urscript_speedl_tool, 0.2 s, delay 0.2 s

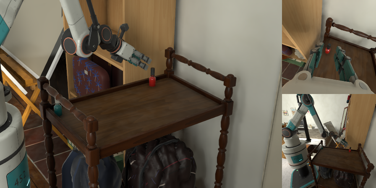R 5 597 1553, 59 59 55, 68 0 -73, 45. Camera 1420, 0 43 90, 100 -1 0

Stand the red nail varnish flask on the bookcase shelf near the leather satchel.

speedl(in_tool([-0.038, 0.005, 0.135, 0.00, 0.00, 0.00]), a=5)
rq_move(159)
